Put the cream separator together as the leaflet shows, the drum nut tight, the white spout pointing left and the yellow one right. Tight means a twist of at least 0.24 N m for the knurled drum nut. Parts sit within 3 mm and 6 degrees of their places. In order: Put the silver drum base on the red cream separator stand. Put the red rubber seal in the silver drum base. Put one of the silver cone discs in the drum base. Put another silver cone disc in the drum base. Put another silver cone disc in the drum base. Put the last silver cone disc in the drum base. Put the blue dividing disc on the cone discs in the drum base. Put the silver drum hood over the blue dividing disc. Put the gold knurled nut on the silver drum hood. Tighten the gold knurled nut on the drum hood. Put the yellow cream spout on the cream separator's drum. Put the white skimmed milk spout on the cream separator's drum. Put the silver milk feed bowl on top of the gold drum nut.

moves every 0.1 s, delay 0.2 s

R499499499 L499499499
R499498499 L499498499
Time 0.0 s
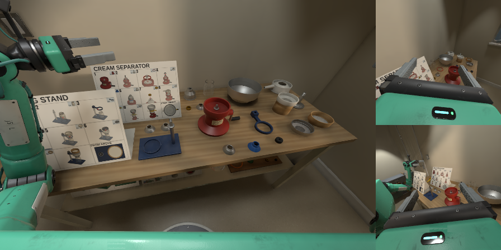C546 R603530316414507551551503586110e642613256 L442532357576509565564510424110e373610291

R500494499e500495500 L499494499e501496500
R500489498e500490500 L500489499e501490500
R500484498e499485500 L500484498e501485499
R499480499e500481500 L499480498e500482499
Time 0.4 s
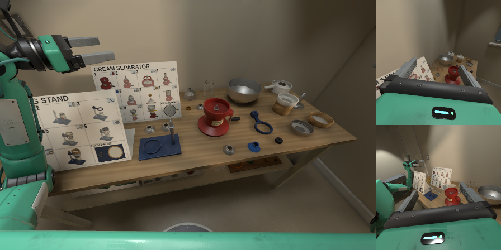C546 R603530316414507551551503586110e642613256 L441532357576509565564509424110e373610291

R499476499e501477501 L499476499e500478501
R499472499e503474501 L499473499e500475504
R500473499e503474501 L499474499e500475503
R500477498e501477500 L499476499e500478501
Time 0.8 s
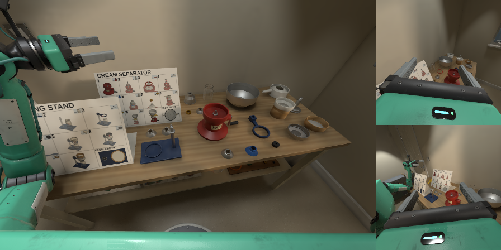C546 R603528316414507551551503586110e643612256 L441531357576509565564509424110e373609292

R499479498e499480500 L500479499e501480500
R499478499e499479501 L500479498e501480500
R499478499e500479501 L499478498e500479500
R499479499e500480500 L499479499e500480500
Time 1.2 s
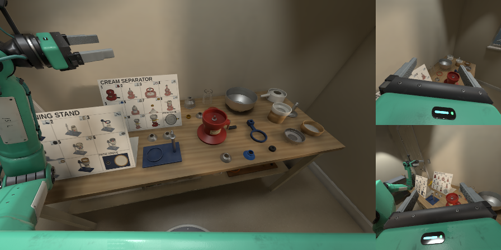C546 R603528316414507551551503586110e643611256 L442530357576509565564509424110e373609292

R499480498e499481500 L499480499e501481500
R499479499e500480500 L500479499e501480500
R499478499e500478500 L500478499e501479501
R500477499e500478500 L499477498e501479501
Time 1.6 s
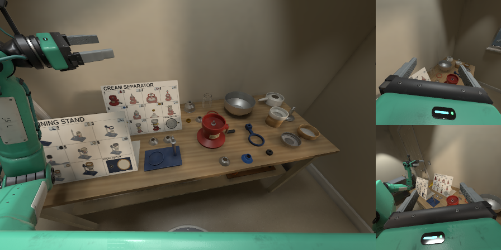C546 R603528316414507551551503586110e643612256 L441530357576509565564509424110e373609292

R500477498e500478501 L499477498e501479500
R499478498e500479500 L499478499e500479500
R499479499e500480500 L499479499e500480500
R499480499e500480500 L499480499e501481500
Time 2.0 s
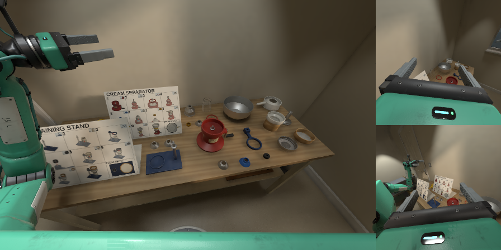C546 R603528316414507551551503586110e643611256 L441530357576509565564509424110e373609292

R499479499e500480501 L500480498e501481500
R499479498e500480501 L500480498e501481500
R500479498e500480500 L499479499e500481500
R500479498e500480500 L499479499e500480500
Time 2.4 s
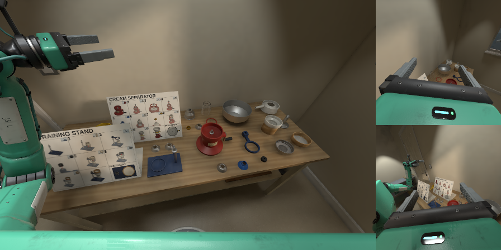C546 R603528316414507551551503586110e643611256 L442530356576509565564509424110e373609292

R499481499e499481500 L499481499e501481499
R499484499e497485500 L499485498e502485497
R499489499e497490500 L499489498e502490497
hold
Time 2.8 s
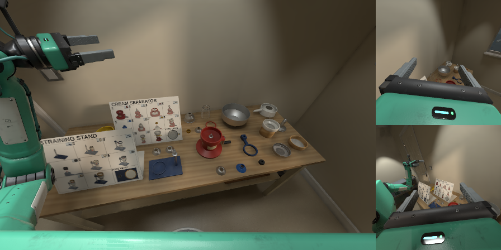C546 R603529316414507551551503586110e642612256 L441531357576509565564509424110e373610291

hold
hold
hold
hold
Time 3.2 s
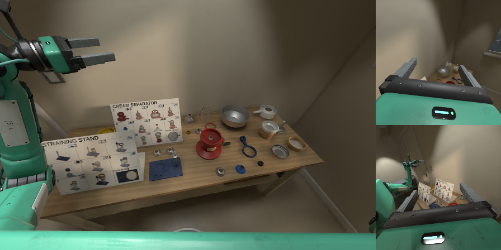C546 R603530316414507551551503586110e642613256 L441532356576509565564509424110e373610291

hold
B502496499
B507486498
B513475497
B519465495
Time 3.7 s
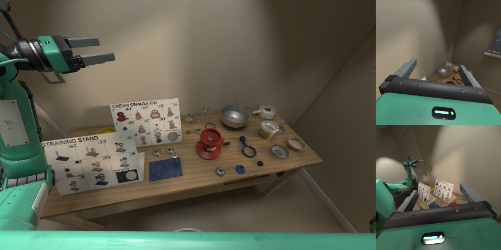C546 R603529316414507551551503586110e644613257 L442532357576508565564509424110e375610292

R507502501 B523456493
B527449492
B529446492
B529444491
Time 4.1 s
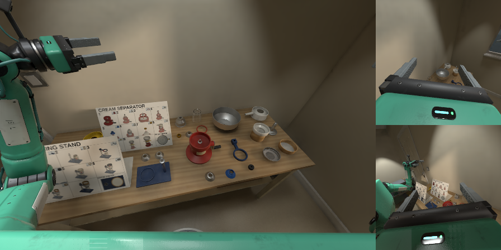C546 R603530316414507551551503586110e642613256 L442532357576509565564509424110e374610291

B529445491
B528447492
B525453493
B520460494
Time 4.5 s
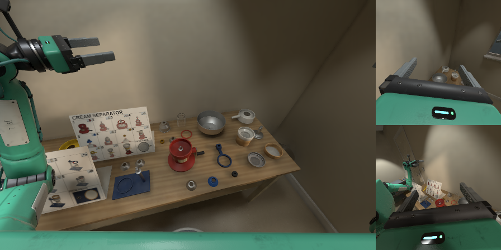C546 R603530316414507551551503586110e641613256 L441532356576509565564510424110e373610291

B516470495
B510481497
B504492499
hold
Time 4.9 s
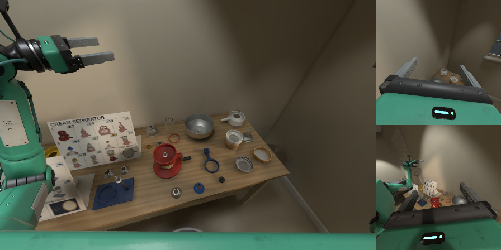C546 R603530316414507551551504586110e640613255 L441532356576509565564510424110e371610290

hold
hold
hold
R501511507 L498511505494497502500
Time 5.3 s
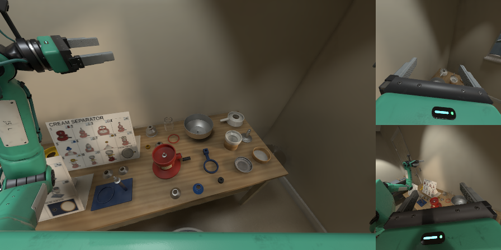C546 R603529316414507551551503586110e643613256 L441532356576509565564509424110e374610291

R498521513 L491523509488493504500
R496529519 L486533512483490505500
R497534523 L484539514480488505500
R498539526 L483544516478485506500
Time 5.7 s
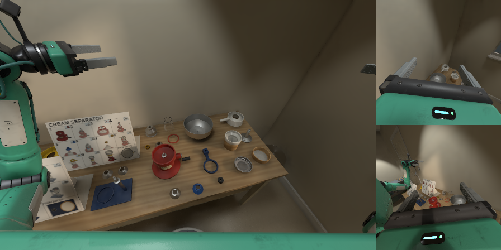C546 R603538321414507551551503586110e638618256 L438541360569523569570501429110e369608288

R498542528499500499500 L483547518477483507460e492490498
R499544528495502496500 L482547518478481507460e496491502
R500544528492505492500 L482547517479480507460e498492505
R500545528490506490500 L481546515480479507473e501491508
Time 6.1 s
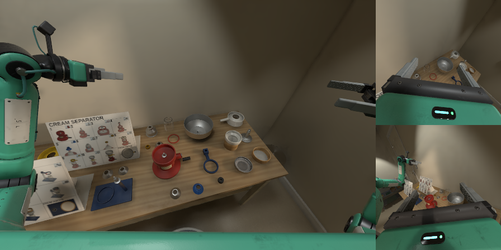C546 R602556334415510551552505585110e632626254 L431561368548552571586488450083e365604286

R500545528490506490500 L480546515480479508500e504494510
R501546527490507491500 L481544515482479508500e507496512
R501546528490507491460 L483542514484479508500e509499513
R501545528490507490460 L485536512487480507500e507496512
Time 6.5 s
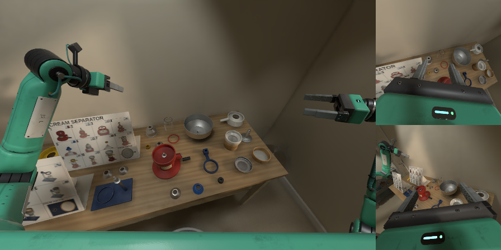C546 R603576347422529556560509579110e633626251 L423581375520576563598489483056e367602290

R502545527491507490460 L487529509490483506500e501490509
R502544526491508491478 L489522506493487505500e500490507
R501544526491508491500 L491516504495491504500e500491505
R501544527491508491500 L496508502497495502500e500494504
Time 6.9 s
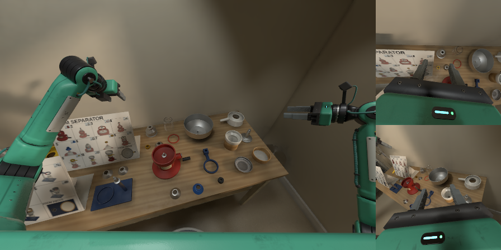C546 R604596359433547557569512571056e634624252 L418595380497586552600498509056e368599293

R501544528491508491500 L498502500
R502544528491508491500e494499519
R502543528491508490500e491500520
R501543527492509490500e490501522
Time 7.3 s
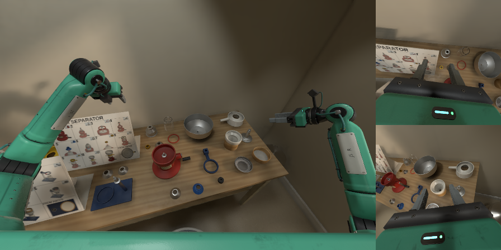C546 R605616372447563557578511561056e633624257 L417597381493587549599500514056e367597294

R501543527492509490500e488502523
R501543527492509491500
R501543527493509491500
R502542526493509490500
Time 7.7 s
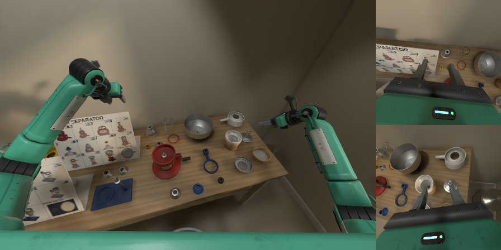C546 R606635384463576553586507550056e628624266 L417597380493587549599500514056e367597294

R501541524494509491500
R500537520496506494500
R499531516e481505516
R499523511500501499500 L500499498
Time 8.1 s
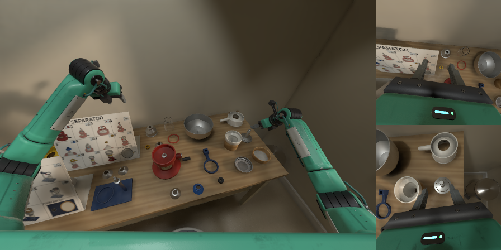C546 R607654394478585549592501540056e622625276 L417597380493587549599500514056e367597294

R499518505
R500509501
R500502500
hold
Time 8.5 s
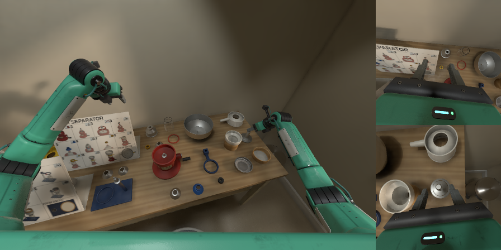C546 R606663398479585549592500539056e618627278 L417598380493587549599500514056e367597294

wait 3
R500498498
R500497498 L500498498
hold
hold
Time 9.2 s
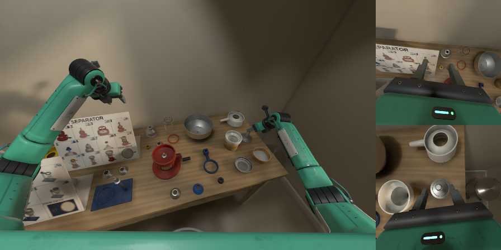C546 R606662398480585549592500539056e618627278 L417598380493587549599500514056e367597294

hold
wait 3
R497501506
R494505513
R495511512
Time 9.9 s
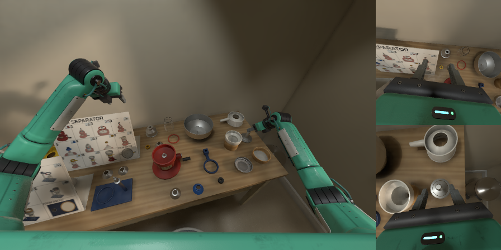C546 R606662399479585549592500539056e617627279 L417597380493587549599500514056e367597294

R497518505
R499523500
R500526499
R500524499
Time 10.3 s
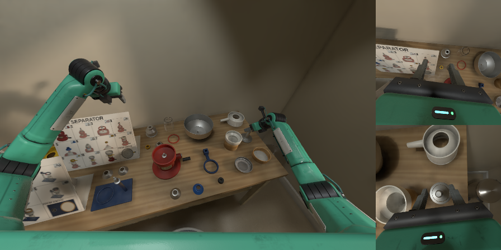C546 R605670402479585549592500539056e614627282 L417597380493587549599500514056e367597294

R500520498
R499515498
R499510499
R500504499e494503504
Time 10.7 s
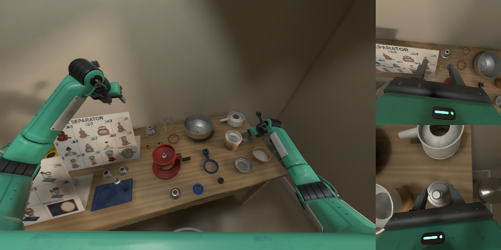C546 R605679402479585549592500539056e612629282 L417597380493587549599500514056e367597294

hold
hold
R500499499500500500460
R500499499500500500460
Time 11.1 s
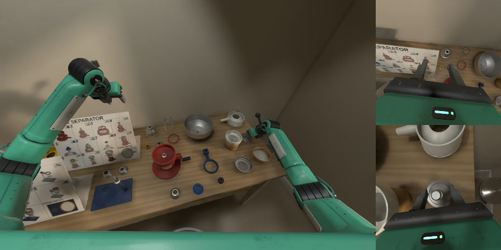C546 R605680403479585549592500539056e610629282 L417597380493587549599500514056e367597294

R500499499500500500460
hold
hold
hold
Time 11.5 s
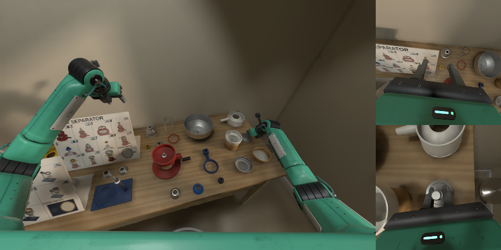C546 R605680403480585549592500539021e610629282 L417597380493587549599500514056e367597294

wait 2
R500488499
R500477499
R499465499
R496458498
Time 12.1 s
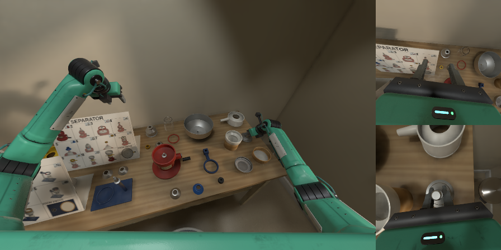C546 R605676402480585549592500539021e612629282 L417597380493587549599500514056e367597294

R491451497
R486450495e503493505
R477454493
R469460491
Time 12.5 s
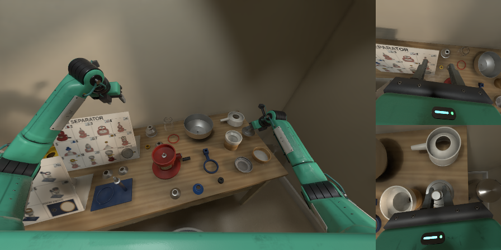C546 R601658401480585549592500539021e616626282 L417597380493587549599500514056e367597294

R461468487
R455475485
R451482483e485510503
R449486482
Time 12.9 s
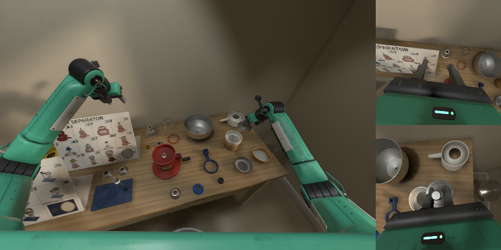C546 R585644397480585549592500539021e614626282 L417597380493587549599500514056e367597294

R450489482
R450490482
R449491481500497500500e479509505
R449492480500495500500e478509505
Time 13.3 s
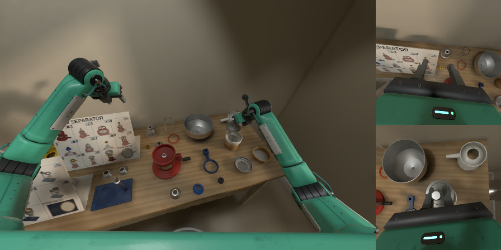C546 R564640389479585549592500539021e608630283 L417597380493587549599500514056e367597294

R449492479500494501500e479507506
R450492479500494501500e479506506
R451492479500494500500e477505507
R450492479500494500500e476505508
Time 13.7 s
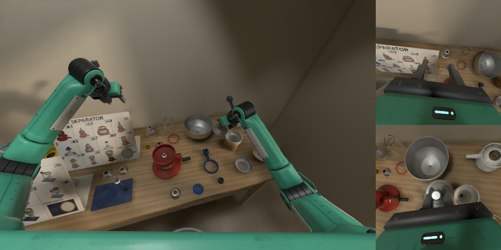C546 R542637381475585547589500546021e599634285 L417597380493587549599500514056e368597294

R450492479500494500500e475504509
R450492479501494500500e476502509
R451492478500494500500e485495513
R452493478500494501500e485494514
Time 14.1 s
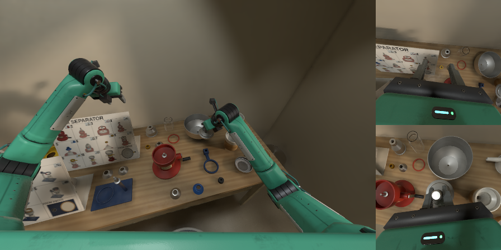C546 R520635373472585545584500554021e589636289 L417597380493587549599500514056e368597294

R452494478500494501500e484493516
R451495477500494500500e483492516
R451496477500494500500e477495513
R452498476500495501500e477494512
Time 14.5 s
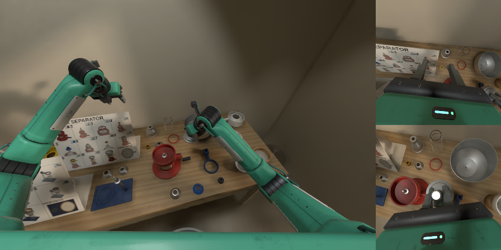C546 R498633364468585542579500561021e582633295 L417597380493587549599500514056e368597294

R453502476500495501500e480492513
R455505478500494500500
R461508480e477498505
R469511483e486495507
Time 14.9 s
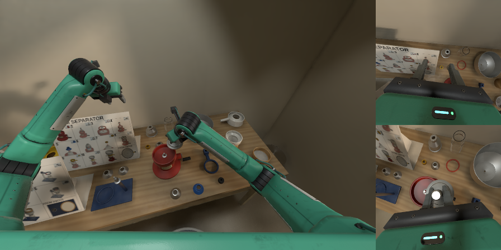C546 R477634355465585539574500567021e572630300 L417597380493587549599500514056e368597294

R481513489e494496504
R490513493e496501499
R496508496
hold
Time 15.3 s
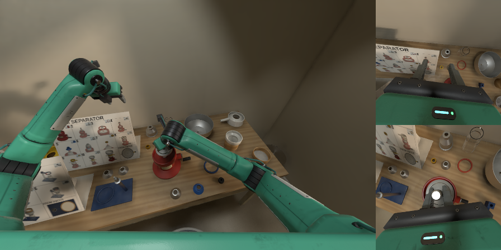C546 R467641350464585539574500568021e568630301 L417597380493587549599500514056e368597294

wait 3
R502498499
R503498499
hold
hold
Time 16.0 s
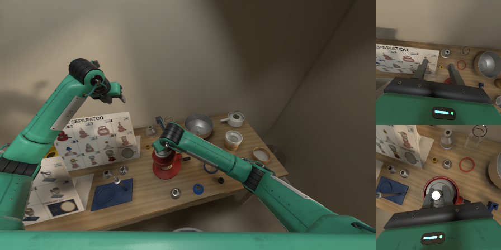C546 R467641350464585539574500568021e568630301 L417597380493587549599500514056e368597294

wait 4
R501501499
R501506498
R501509498
R501510498
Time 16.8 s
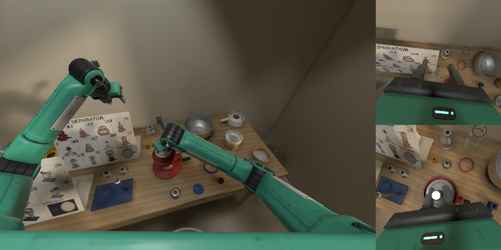C546 R467642350464585539574500568021e568631300 L417597380493587549599500514056e368597294

R502510497
R502510497501500501500
R501508497501495501500
R500505498500488500500
